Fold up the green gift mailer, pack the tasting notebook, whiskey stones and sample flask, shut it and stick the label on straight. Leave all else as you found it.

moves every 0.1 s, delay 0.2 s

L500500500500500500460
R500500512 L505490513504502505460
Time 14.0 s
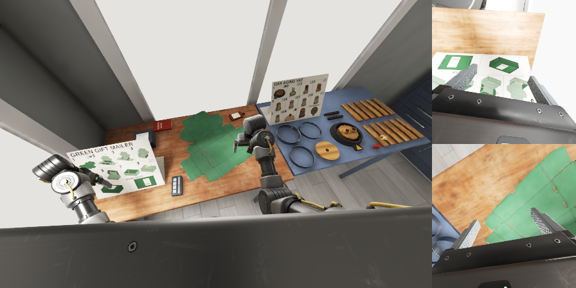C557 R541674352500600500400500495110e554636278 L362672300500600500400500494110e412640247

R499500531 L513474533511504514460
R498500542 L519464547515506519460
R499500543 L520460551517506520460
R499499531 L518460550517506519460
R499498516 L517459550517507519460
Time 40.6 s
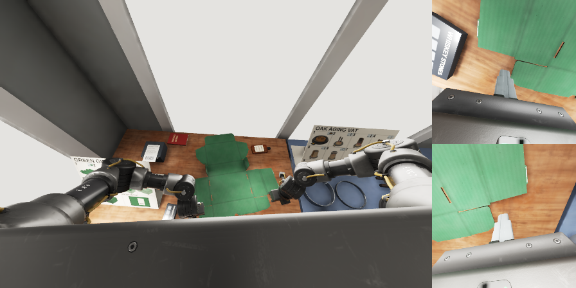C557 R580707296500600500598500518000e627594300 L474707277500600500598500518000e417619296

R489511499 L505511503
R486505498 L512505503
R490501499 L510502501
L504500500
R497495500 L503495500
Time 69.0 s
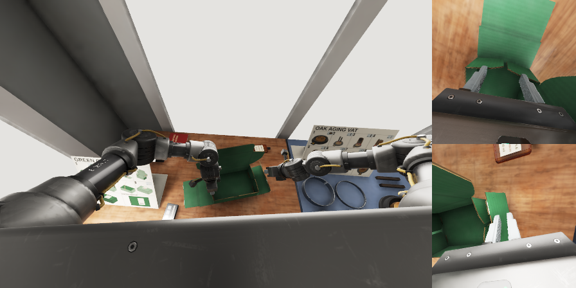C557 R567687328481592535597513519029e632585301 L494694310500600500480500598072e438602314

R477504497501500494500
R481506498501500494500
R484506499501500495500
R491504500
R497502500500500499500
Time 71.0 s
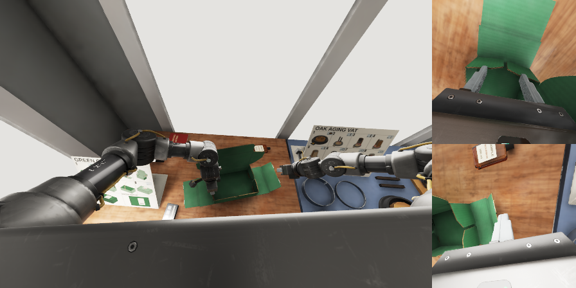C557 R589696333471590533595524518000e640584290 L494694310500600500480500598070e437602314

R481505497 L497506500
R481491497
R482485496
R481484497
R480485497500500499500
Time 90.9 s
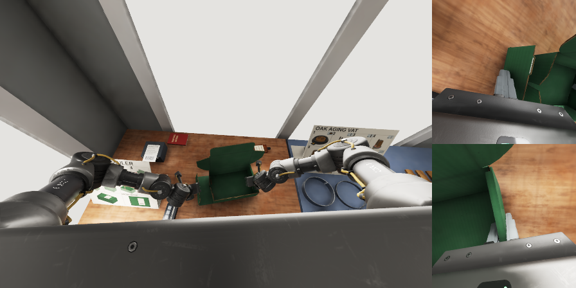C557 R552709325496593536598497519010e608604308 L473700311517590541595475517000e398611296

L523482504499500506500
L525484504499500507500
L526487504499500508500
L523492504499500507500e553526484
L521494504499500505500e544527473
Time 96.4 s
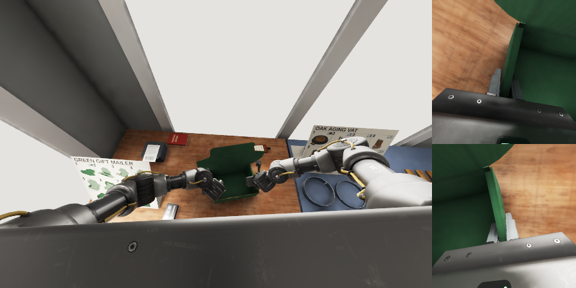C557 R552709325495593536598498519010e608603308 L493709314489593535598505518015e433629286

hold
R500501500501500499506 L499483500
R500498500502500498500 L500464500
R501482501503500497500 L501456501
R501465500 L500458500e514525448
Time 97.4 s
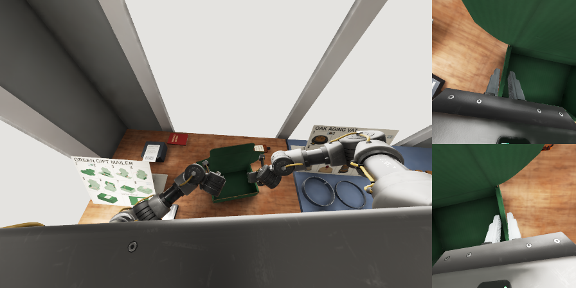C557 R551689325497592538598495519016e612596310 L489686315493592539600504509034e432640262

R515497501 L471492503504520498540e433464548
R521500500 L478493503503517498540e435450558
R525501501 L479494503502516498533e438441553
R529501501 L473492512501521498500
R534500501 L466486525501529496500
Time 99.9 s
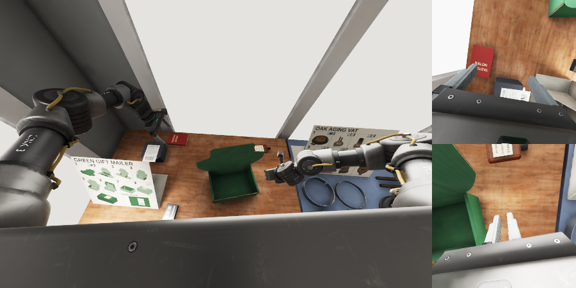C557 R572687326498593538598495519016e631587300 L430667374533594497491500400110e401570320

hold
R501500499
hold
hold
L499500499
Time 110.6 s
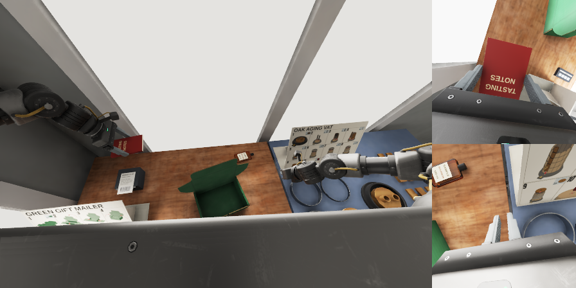C557 R592687327498593538598495519016e641580292 L401639337532595508526500403090e352555276

B500500559
B500500549
B500500536
L502499500 B500500522
R502501499 L503499501 B498500507
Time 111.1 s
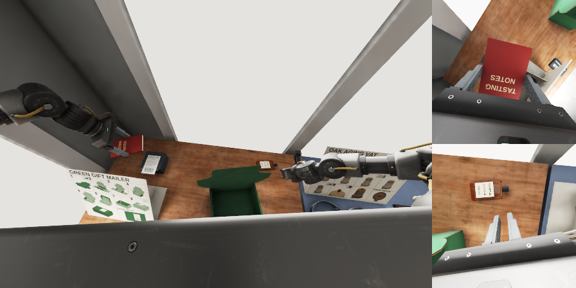C557 R592687327498593538598495519016e643580289 L402639338532594508526500403090e353555280

R503501499 L503500501500501500500 B491500493
B480500482
B468501473
R501497495 L501496495 B457501465
B448502459
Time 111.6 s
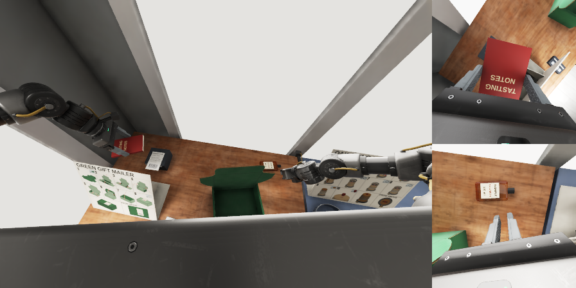C557 R592687326498593537598495519016e643580286 L402640337532594508525499403090e353555278

B442502455
B438503452
B436503450
R500500500 L500500501 B438503451
B443503456
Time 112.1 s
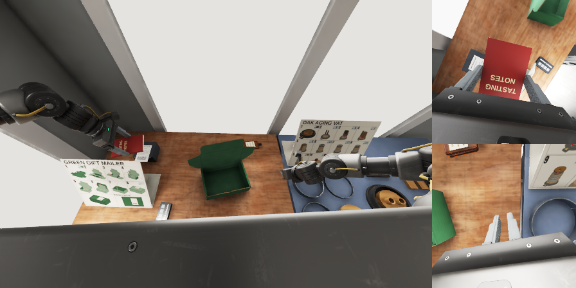C557 R592687327498593538598495519016e643580288 L402639338532595508525500403090e353555280

L499500500 B450502461
B459501469
B469501477
R498501503 L498502502 B482501486
R498502504 L498502502
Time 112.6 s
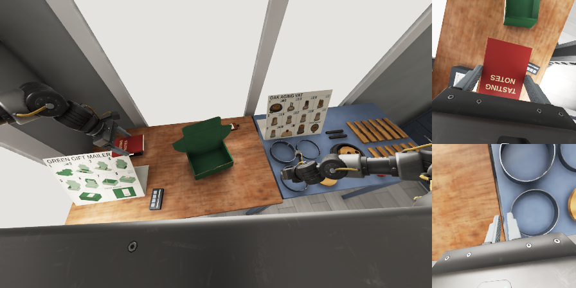C557 R592687328498592538598495519016e643580287 L402639339532595509525500403090e353555282

hold
hold
hold
hold
hold
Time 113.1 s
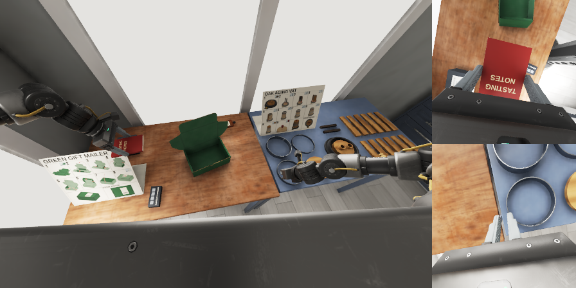C557 R592687327498593538598495519016e643580287 L402640337532594508525500403090e353555279

hold
R500500500 L500500501
hold
hold
L523510494500486500500 B500500500
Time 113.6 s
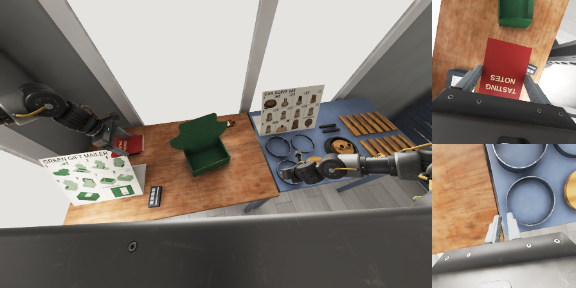C557 R592687327498593538598495519016e643580288 L402639338532594508525500403090e353555280

L545522488500473500500
L555528486501468500500
L555528488501468500500
L554529490500467500500
L552530493500467499500e537529538
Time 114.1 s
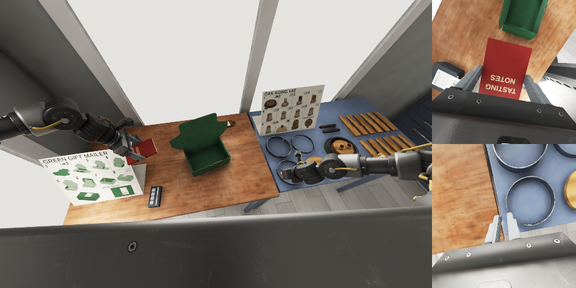C557 R592687327498593538598495519016e643580289 L420649334526595520560500420090e358565287

L551531500500466499500
L551531508500465500500
L549530519500466500500
L545529527500467500500
L543529531500467501500
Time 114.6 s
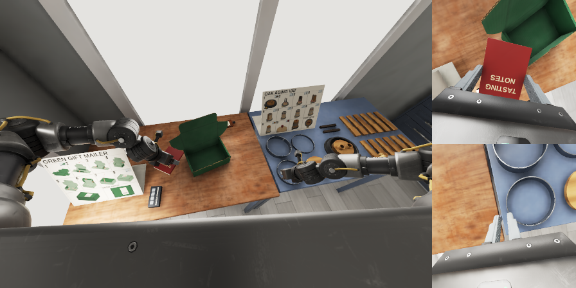C557 R592687327498593538598495519016e643580288 L449666334510595531596500471090e387582309

L541529533500467501500
L539526532500469500500
L535524528500472500500
L522515518501482500500
L510507508501491500500
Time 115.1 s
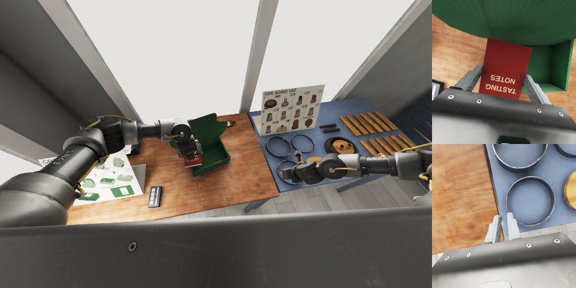C557 R592687327498593538598495519016e643580288 L469681350492595531597500525090e419592317

L501501503
L498500501
hold
hold
hold
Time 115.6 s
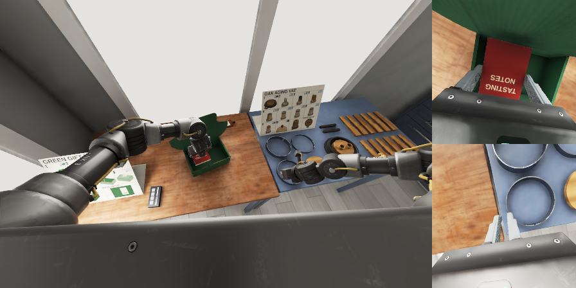C557 R592687327498593538598495519016e643580288 L476685355486594530591500542090e431595318

hold
L499500500
L499501500
hold
hold
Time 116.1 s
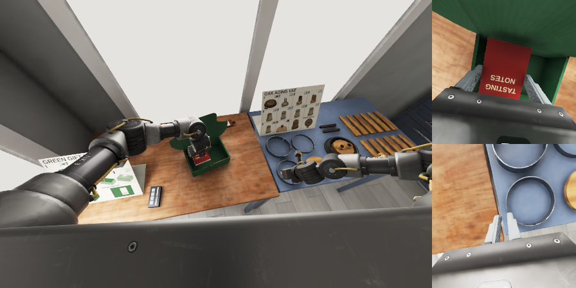C557 R592687327498593538598495519016e643580288 L475685355486594530591500542090e431595318

hold
L500506500
L499515501
L498528502
L498537503
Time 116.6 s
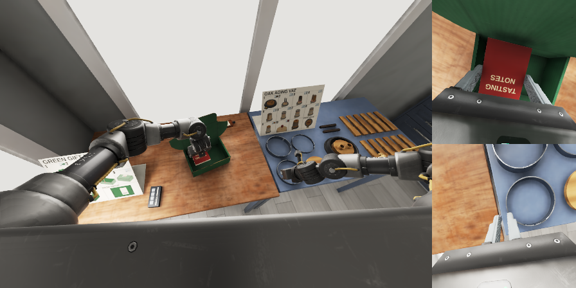C557 R592687327498593538598495519016e643580288 L475687355486595530591500542090e432597317

L499540502
L499534503
L499525501
L500516500
L500508500
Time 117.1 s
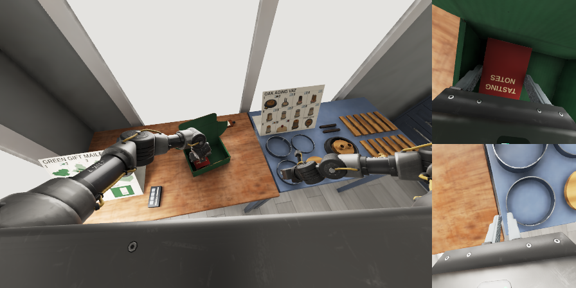C557 R592687327498593538598495519016e643580288 L474705357486595529591500542090e437604312

L500505499
hold
hold
L500500500
hold
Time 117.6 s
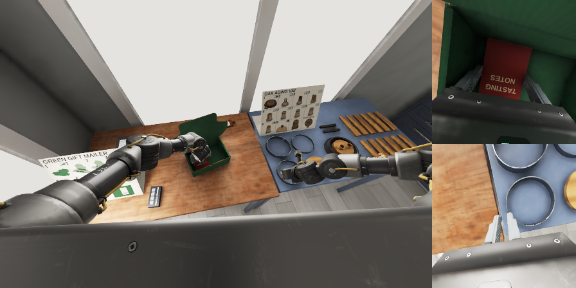C557 R592687327498593538598495519016e643580288 L474710357486594530591500542090e440606311

L500501500500500500510
hold
hold
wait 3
L500496500
L500480500
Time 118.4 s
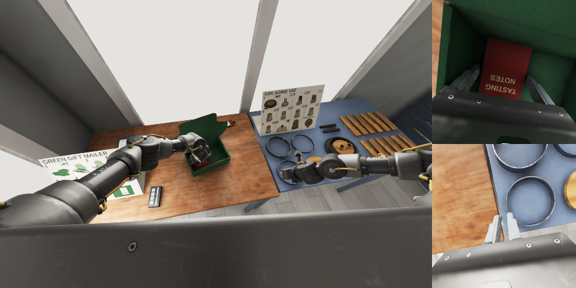C557 R592687327498593538598495519016e643580288 L474710357486594530591500542100e440606311

L500464500
L499457501e483478515
L499459500
L500468500
L498477497500500500485
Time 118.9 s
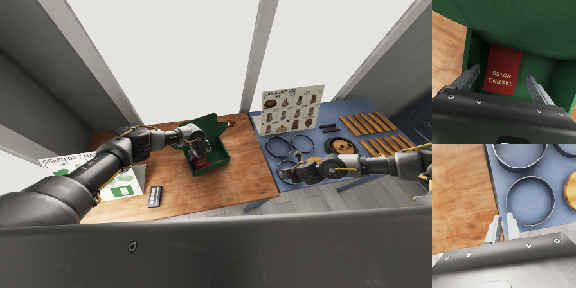C557 R592687327498593538598495519016e643580288 L474693357487594530591500542100e432598316

L486487482503503501500
L473493465506506501500
L466496457508507500500
L464496455508508500500
L464499456506507501500
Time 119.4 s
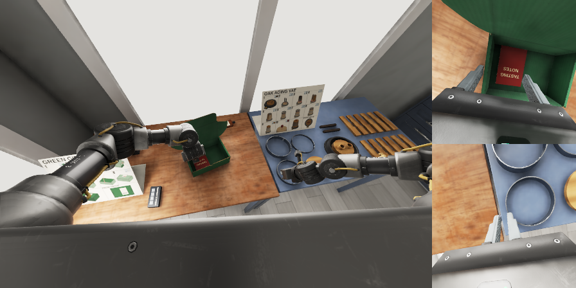C557 R592687327498593538598495519016e642580288 L467686347488592537593498536085e421597315

L463502457504507501500
L462506459500507501500
L461510460497507501500e454489480
L459513461496507501500e454484480
L458513462495507500500
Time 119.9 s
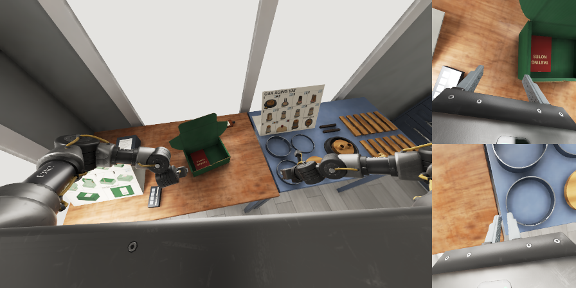C557 R592687327498593538598495519016e643580288 L445687321493590544598497522085e390597303

L458513462494507500500e455487469
L460512463494507500500e454494456
L462513464494507500500e456500446
L465511468496506500500e465498451
L476507479498504500500e480497471
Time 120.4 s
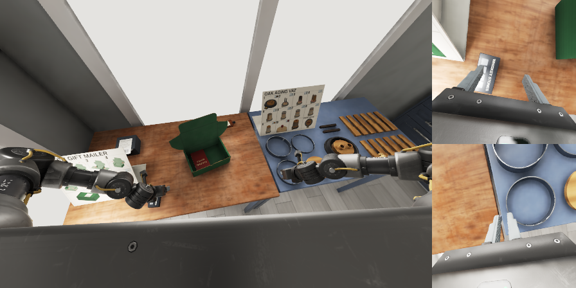C557 R592687327498593538598495519016e643580288 L423695300497594535600500509085e366592282

L489503490499503500500
L498501499
hold
hold
L500500499
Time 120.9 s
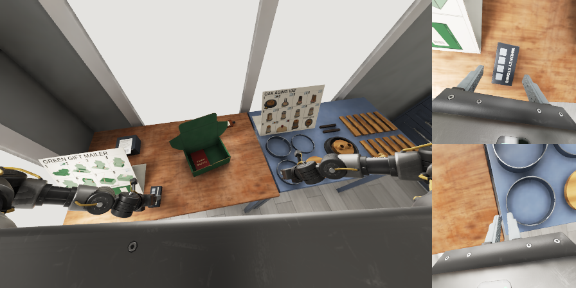C557 R592687327498593538598495519016e643580288 L416696295499594533600500505085e361591275

L500502500500499500500
L501513504500498500500
L503524510500497500500
L502526511
L500523509500499500484
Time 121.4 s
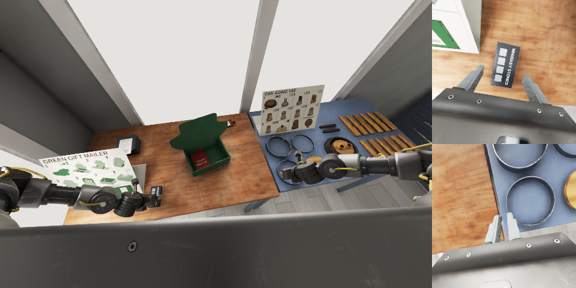C557 R592687327498593538598495519016e643580289 L417702297498594533600500507085e364595277

L499517506
L499510503
L500504501
L500501500
hold
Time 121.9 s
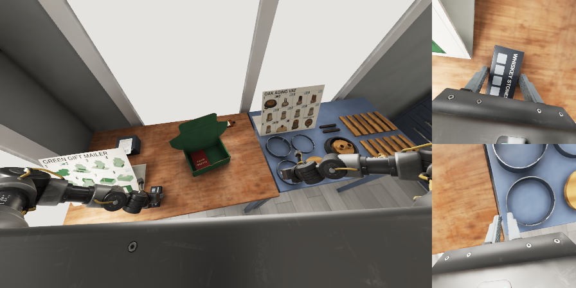C557 R592687327498593538598495519016e643580288 L417710300497594533600500508069e368599278

L500500500500500500483
hold
hold
hold
hold
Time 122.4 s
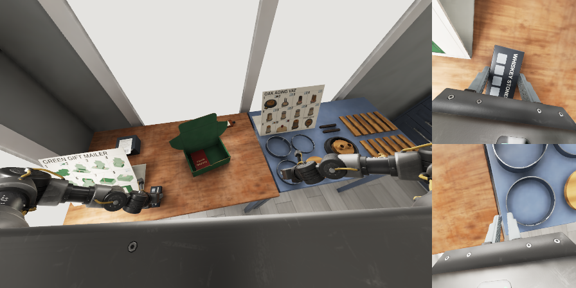C557 R592687327498593538598495519016e643580288 L417710300497594533600500508058e368599278

hold
L500497500500500500492
L500492500
L500482500
L500470500e489482501
L500471500
L500484500
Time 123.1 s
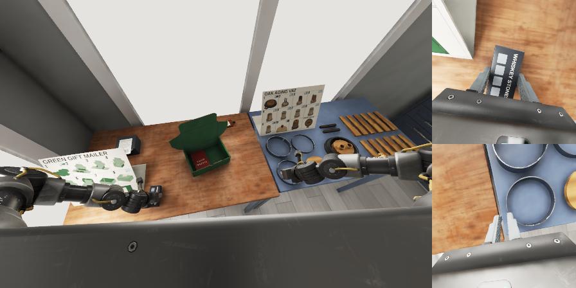C557 R592687327498593538598495519016e643580288 L417706300497594533600500508057e366597277

hold
hold
hold
hold
L514483510500497500500
L527468523500494500500
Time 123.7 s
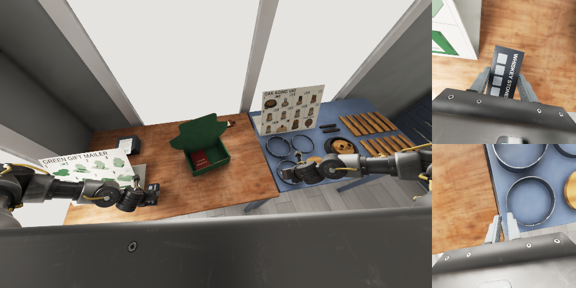C557 R592687327498593538598495519016e643580288 L417699300497594533600500508057e363592278

L533469532500493500500
L536479536500493501500e542501548
L539488538500493501500e551504548
L540495539500494501500e552506541
L541498538500494500500e552506533
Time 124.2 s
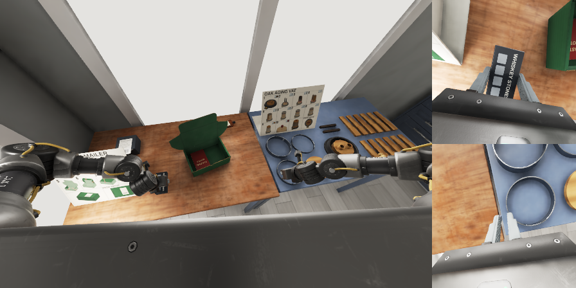C557 R592687327498593538598495519016e643580288 L434687316494595532598500520057e379592298

L541499537500493500500e550504528
L541499537500493500500
L541498538500494500500
L540498537501494500500
L541498537501493500500
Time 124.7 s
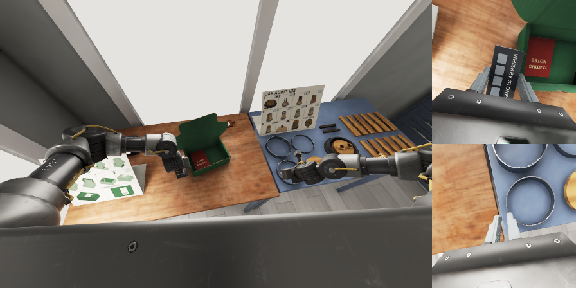C557 R592687327498593538598495519016e643580288 L456687337490595530595500532057e407595313

L541495537501493500500
L538494535500494500500
L523502521
L508511508
L498522502
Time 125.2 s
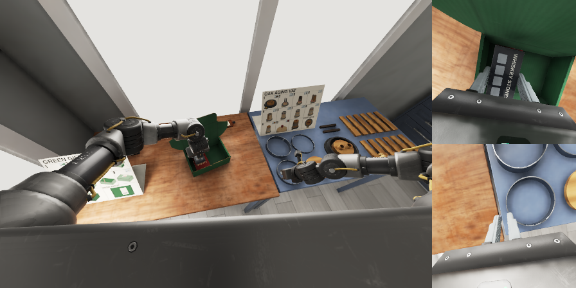C557 R592687327498593538598495519016e642580288 L475686355486595529591501542057e431594318

L496529502
L497533502
L498532503501500500500
L499525501
L500515500
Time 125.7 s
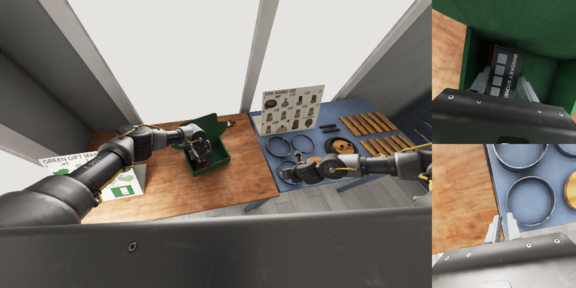C557 R592687327498593538598495519016e643580288 L475700357486595529591500542057e436599315

L499509499
L499505499
L500502499
L500501499
hold
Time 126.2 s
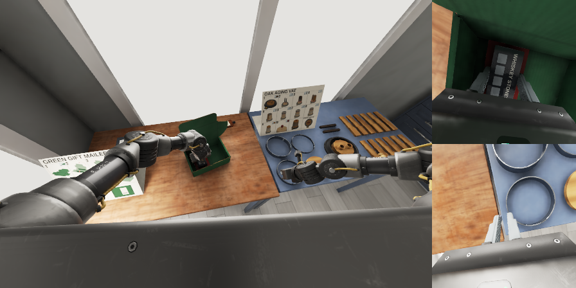C557 R592687327498593538598495519016e643580288 L475707357486595530591500542057e439604313

hold
R500497500 L500499500
hold
hold
hold
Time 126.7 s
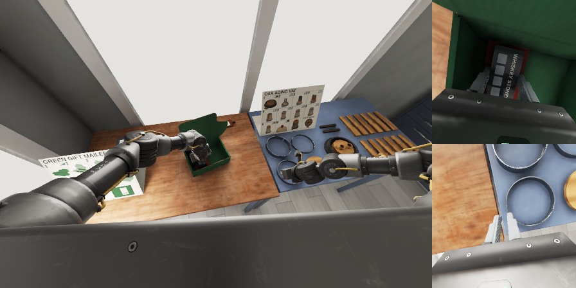C557 R592686327498593538598495519016e643580288 L474707357486595530591500542057e439604312

R499503511499485500540 L500499500500500500510
R498507522498471500540 L500500500500500500508
R497509526498465500540
R497509526498465500540 L500497500
R498508525498466500540 L499481499
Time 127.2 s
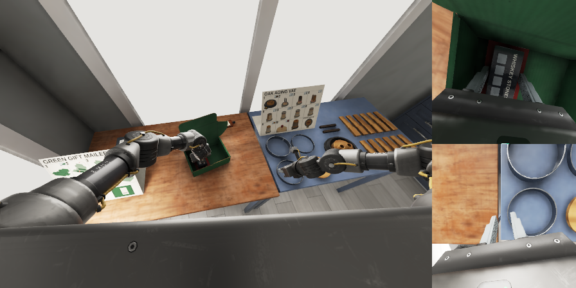C557 R591689335485593533586495552043e641579292 L475707357486595530591500542065e439604313

R498508525498465500531e482497526 L499466499
R499508524498465500500 L499464500
R499508525498465500500 L500470500
R499508523498467500500 L499476500
R499507520498471500500 L499479498
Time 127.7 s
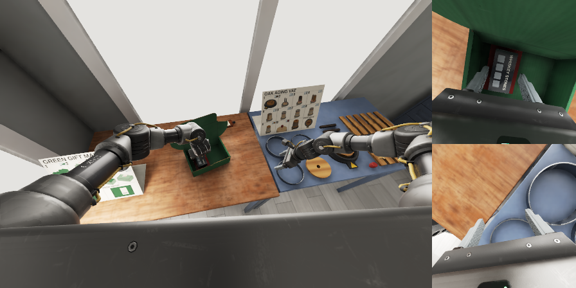C557 R591694348470594514536498593088e631579305 L475692357486594530591500542065e433597317

R500504513499481499500 L493479483
R500501506500491499500 L487476468e477489504
R500499500500498500500 L485475460e480480508
L484478457e487474510
R500500499500500500500 L483487455e493474510
